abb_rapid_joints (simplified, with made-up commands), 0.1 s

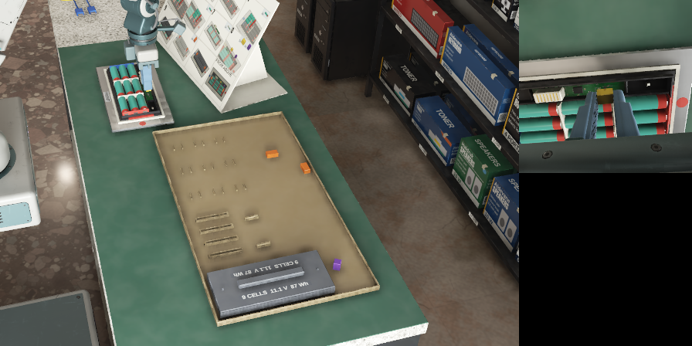R joints -28 33 4 112 -4 34 35, 464 245 55, 1 1 -100, -1 -100 -1, 17. Torso joints 549. Base. Camera 219 -1300 1105, 25 71 -65, 95 -30 4
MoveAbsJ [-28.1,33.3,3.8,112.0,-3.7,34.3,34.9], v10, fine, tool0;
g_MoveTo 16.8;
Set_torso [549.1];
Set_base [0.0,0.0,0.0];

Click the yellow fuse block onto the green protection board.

MoveAbsJ [-28.2,33.9,3.7,112.1,-3.6,33.6,35.1], v40, fine, tool0;
g_MoveTo 0.0;
Set_base [0.1,0.0,0.0];
